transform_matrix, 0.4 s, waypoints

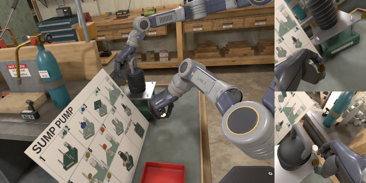R 645 -187 166, -5 11 -99, 92 40 0, 34, tips 15 23 124, 24 71 125, 6 71 125, -10 40 66, -22 39 60. L 487 -11 57, 0 -10 -99, -100 3 0, 18, tips 15 -31 124, 24 -64 125, 6 -65 125, -10 -43 56, -22 -42 51. Base. Camera 441 638 546, 18 -85 -49, -98 -12 -15
right matrix: -0.393 0.918 -0.050 0.645 0.911 0.397 0.110 -0.187 0.121 -0.003 -0.993 0.166; gripper: 0.034; thumb: 0.015 0.023 0.124; index: 0.024 0.071 0.125; middle: 0.006 0.071 0.125; ring: -0.010 0.040 0.066; little: -0.022 0.039 0.060
left matrix: -0.029 -1.000 0.000 0.487 -0.995 0.029 -0.100 -0.011 0.100 -0.003 -0.995 0.057; gripper: 0.018; thumb: 0.015 -0.031 0.124; index: 0.024 -0.064 0.125; middle: 0.006 -0.065 0.125; ring: -0.010 -0.043 0.056; little: -0.022 -0.042 0.051
base: 0.000 0.000 0.000

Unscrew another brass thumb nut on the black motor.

right matrix: -0.394 0.918 -0.051 0.645 0.911 0.397 0.111 -0.187 0.122 -0.003 -0.992 0.166; thumb: 0.015 0.022 0.124; middle: 0.006 0.072 0.125; little: -0.021 0.039 0.060
left matrix: -0.118 -0.993 -0.009 0.486 -0.988 0.119 -0.103 -0.010 0.103 -0.003 -0.995 0.039; gripper: 0.004; thumb: 0.017 -0.049 0.118; index: 0.022 -0.055 0.122; middle: 0.006 -0.057 0.122
